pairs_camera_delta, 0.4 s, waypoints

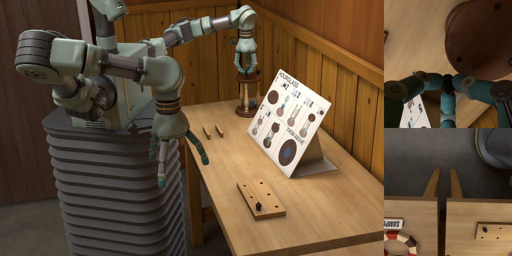R -47 93 1221, 6 91 42, 29 -42 86, 142, tips 0 -82 147, 71 41 147, -71 41 147. L 241 -253 2153, 6 91 41, 29 -41 87, 12, tips 0 14 146, 12 -7 146, -12 -7 145. Base. Camera 1710, -6 -91 -42

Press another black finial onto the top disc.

R: position x=+0 y=+0 z=+0 | L: position x=+1 y=-10 z=+22 rotation rx=+0.4 ry=+0.1 rz=+0.0 grip=-12 thumb thumb_x=+0 thumb_y=-12 thumb_z=-6 index index_x=-15 index_y=+9 index_z=-9 middle middle_x=+13 middle_y=+9 middle_z=-8 | base forward=+0 left=+0 turn_left=+0.0
